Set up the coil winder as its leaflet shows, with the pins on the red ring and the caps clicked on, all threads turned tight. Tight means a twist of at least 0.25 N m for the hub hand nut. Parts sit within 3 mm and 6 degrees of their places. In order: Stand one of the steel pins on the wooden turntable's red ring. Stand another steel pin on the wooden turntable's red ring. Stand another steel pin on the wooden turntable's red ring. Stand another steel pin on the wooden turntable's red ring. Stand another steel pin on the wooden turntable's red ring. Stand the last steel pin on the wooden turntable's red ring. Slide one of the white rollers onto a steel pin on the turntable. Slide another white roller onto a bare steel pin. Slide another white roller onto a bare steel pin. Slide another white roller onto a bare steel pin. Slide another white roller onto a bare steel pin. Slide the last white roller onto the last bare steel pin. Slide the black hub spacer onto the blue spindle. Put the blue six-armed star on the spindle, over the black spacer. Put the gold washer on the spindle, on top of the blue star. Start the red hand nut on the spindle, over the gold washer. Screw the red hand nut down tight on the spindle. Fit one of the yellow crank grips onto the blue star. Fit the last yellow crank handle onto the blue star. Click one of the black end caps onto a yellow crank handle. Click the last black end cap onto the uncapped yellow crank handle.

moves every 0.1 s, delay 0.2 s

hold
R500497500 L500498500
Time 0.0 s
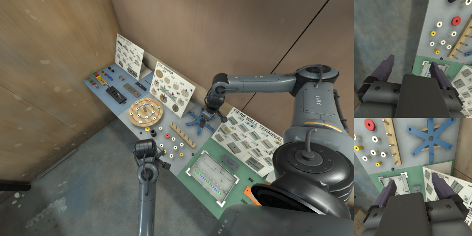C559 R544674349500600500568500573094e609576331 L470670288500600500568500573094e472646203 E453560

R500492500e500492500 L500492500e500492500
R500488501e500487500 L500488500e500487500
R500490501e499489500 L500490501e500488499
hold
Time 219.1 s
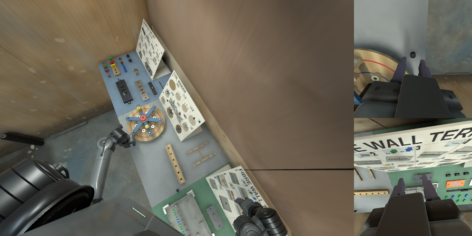C568 R582687212500600500552500415046e536639139 L424728296500600500403500475034e422645214 E529568

hold
L500506499
L500514499
L499522499
L499526500
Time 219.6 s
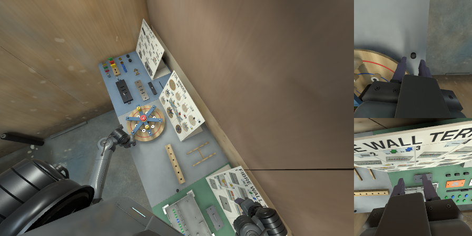C568 R582687212500600500552500415046e536639139 L424730296500600500403500475034e421645214 E529568

L499522500
L500515500
L501507500
L500502500
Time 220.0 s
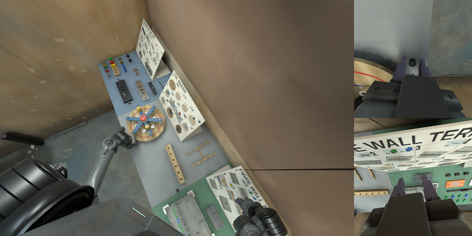C568 R582687212500600500552500415046e536639139 L424740296500600500403500475034e414645218 E529568

hold
L500500500500500500466
hold
hold
hold
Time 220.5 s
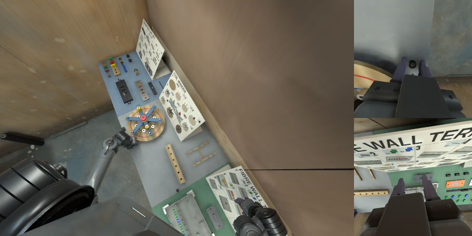C568 R582687212500600500552500415046e536639139 L424741296500600500403500475034e413645219 E529568

hold
hold
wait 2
L500490500e507500494
L502479500
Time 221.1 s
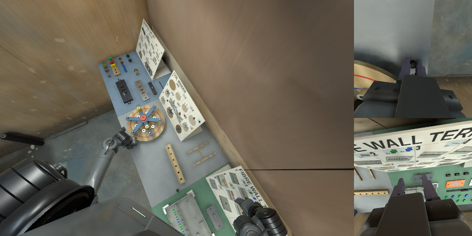C568 R582687212500600500552500415046e536639139 L424741296500600500403500475017e413645219 E529568

L506467501500499500500
L510459503500498500500
L519459506499496500500
L530465510499495500500
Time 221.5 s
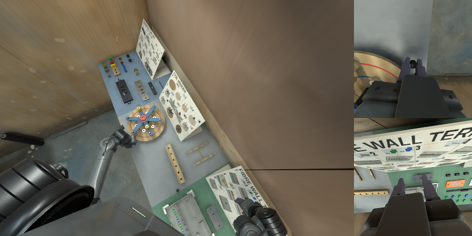C568 R582687212500600500552500415046e536639139 L426730296500600501404500474017e418645215 E529568

L539472513500494500500
L542477514500492500500
L544480514499492500500
L546481514499492500500
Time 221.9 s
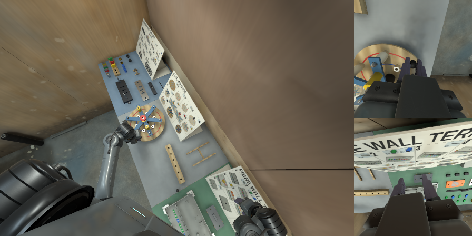C568 R582687212500600500552500415046e536639139 L439715301500600500406500466017e432646215 E529568

L546482515500491500500
L543484516500491500500
L531483523500491500500
L514480531500490500500
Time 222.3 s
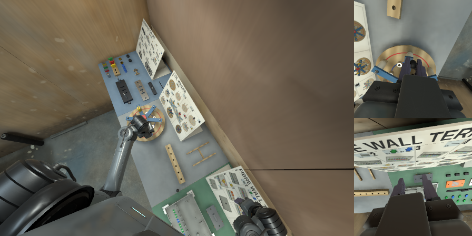C568 R582687212500600500552500415046e536639139 L459707307500600500412499453017e435648222 E529568

L493483536500490499500
L477488538500491500500
L469494539500492500500
L468498540501492500500
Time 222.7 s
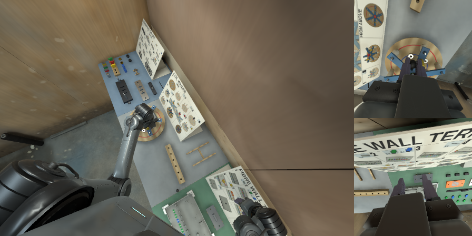C568 R582687212500600500552500415046e536639139 L462699321500600499419500441017e442650234 E529568

L468500540501491501500
L468500540501491501500
L469500540500491500500
L472501536500492500500
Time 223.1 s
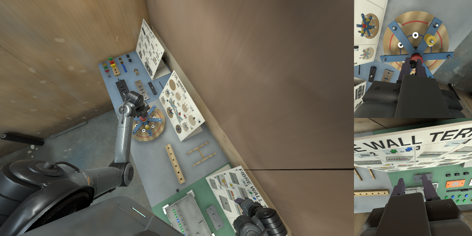C568 R582687212500600500552500415046e536639139 L448699339500600500428500431017e443650249 E529568

L478500528501494500500
L485500518501496500500
L493500509
L498500503
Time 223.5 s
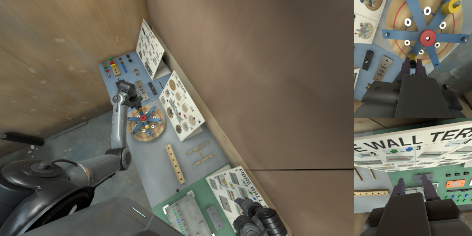C568 R582687212500600500552500415046e536639139 L437699353500600500436500423017e439648263 E529568

hold
hold
L501500499
L501501498
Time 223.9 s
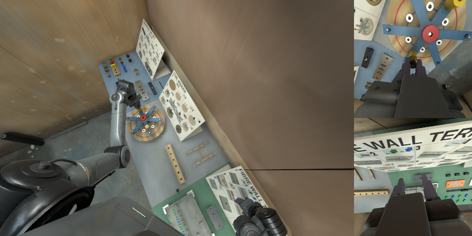C568 R582687212500600500552500415046e536639139 L436699354500600500437500423017e438647266 E529568

L500504498
L500507499
L500509500
L500510501
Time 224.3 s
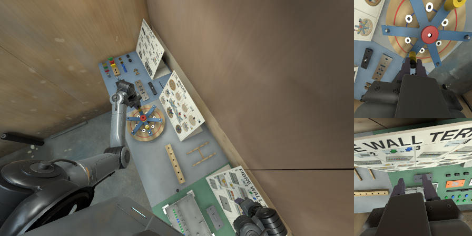C568 R582687212500600500552500415046e536639139 L436700354500600500436500423017e438647265 E529568

L500510499
L500508499
L500507499
L500506498
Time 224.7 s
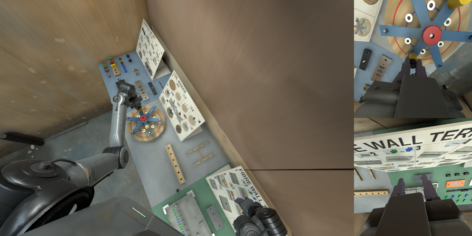C568 R582687212500600500552500415046e536639139 L436703354500600500436500423017e436647265 E529568

L500502497
L500498497
L500498499
hold
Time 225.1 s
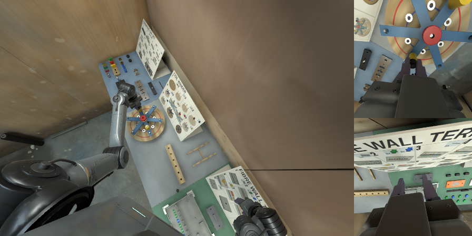C568 R582687212500600500552500415046e536639139 L436703354500600501437501423017e436647265 E529568

hold
L500498499499500500517
hold
hold
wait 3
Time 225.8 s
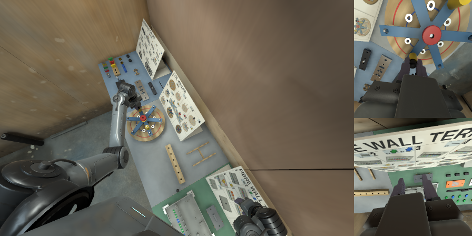C568 R582687212500600500552500415046e536639139 L436703354500600500437500423026e436647265 E529568

L500494500
L500485500
L505481491
L513484475
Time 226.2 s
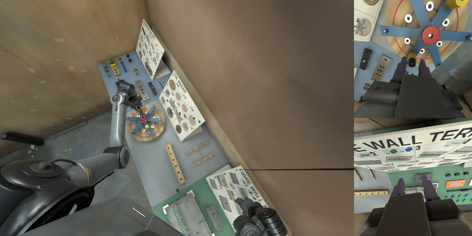C568 R582687212500600500552500415046e536639139 L436701354500600500437500423034e437647265 E529568

L520493461e509508461
L523501455e505507455
L524505453e503504454
L524507453e501501455
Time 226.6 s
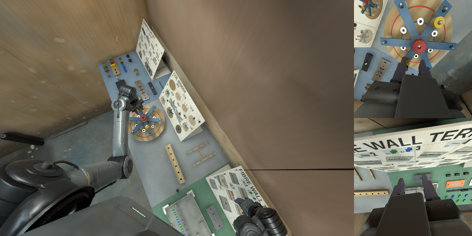C568 R582687212500600500552500415046e536639139 L442695342500600500437500423034e442649255 E529568

L524508453e497499456
L524509454500500500500e492498458
L523510455
L523512455
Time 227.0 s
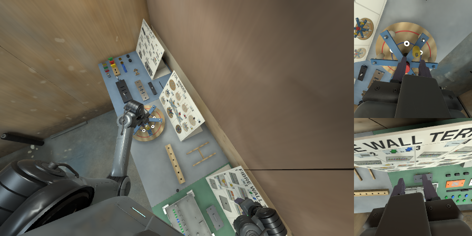C568 R582687212500600500552500415046e536639140 L453698321500600500437500423034e441650235 E529568

L523513455
L523514456
L523515456
L523516456
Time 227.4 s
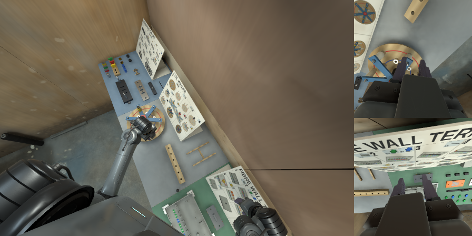C568 R582687212500600500552500415046e536639139 L464703301500600500437500423034e433648219 E529568

L523516456
L523516457
L524516457
L524516456
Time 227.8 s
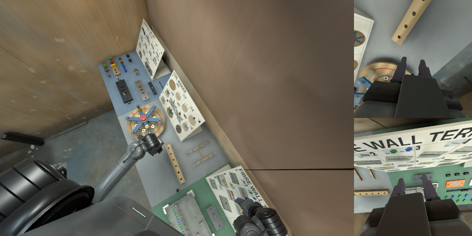C568 R582687212500600500552500415046e536639139 L474710281499600500437500423034e416644216 E529568

L523516456
L523517457
L523517457
L523516457
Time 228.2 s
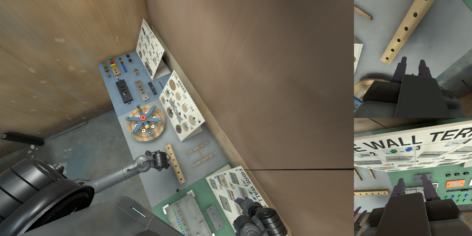C568 R582687212500600500552500415046e536639139 L484717261499600500437500423034e403643228 E529568

L523516457
L523516457
L523515457
L522515458
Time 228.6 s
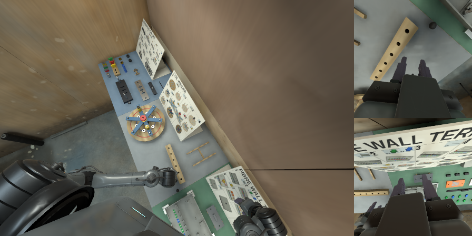C568 R582687212500600500552500415046e536639139 L494725242500600500437500423034e406645241 E529568

L519513464
L514509473
L508505485
L503502494
